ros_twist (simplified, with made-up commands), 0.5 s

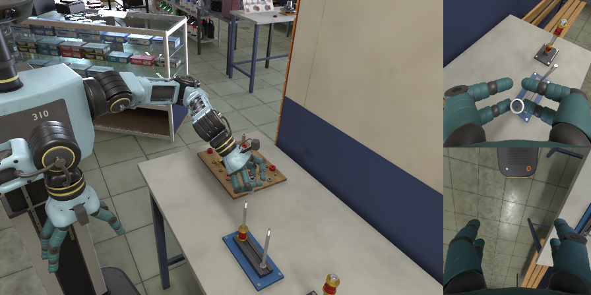R 412 -8 292, 0 0 -100, 0 100 0, 112, tips 19 -66 131, 19 66 131, -19 66 131, -19 -66 131. L 481 438 222, 67 28 -69, 38 -92 -1, 10, tips 19 13 109, 19 -13 109, -19 -14 110, -19 14 109. Base. Camera 883 -94 802, -60 57 -57, 67 74 3

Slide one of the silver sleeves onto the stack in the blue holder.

right_twist: {linear: {x: 0.000, y: 0.000, z: 0.000}, angular: {x: 0.00, y: 0.00, z: 0.00}}
right_gripper: {position: 0.112}
right_thumb: {thumb_x: 0.000, thumb_y: 0.000, thumb_z: 0.000}
right_index: {index_x: 0.000, index_y: 0.000, index_z: 0.000}
right_middle: {middle_x: 0.000, middle_y: 0.000, middle_z: 0.000}
right_ring: {ring_x: 0.000, ring_y: 0.000, ring_z: 0.000}
left_twist: {linear: {x: 0.009, y: -0.022, z: -0.011}, angular: {x: -0.01, y: 0.00, z: 0.01}}
left_gripper: {position: 0.010}
left_thumb: {thumb_x: 0.000, thumb_y: 0.000, thumb_z: 0.000}
left_index: {index_x: 0.000, index_y: 0.000, index_z: 0.000}
left_middle: {middle_x: 0.000, middle_y: 0.000, middle_z: -0.002}
left_ring: {ring_x: 0.000, ring_y: -0.002, ring_z: -0.001}
cmd_vel: {linear: {x: 0.000, y: 0.000}, angular: {z: 0.000}}
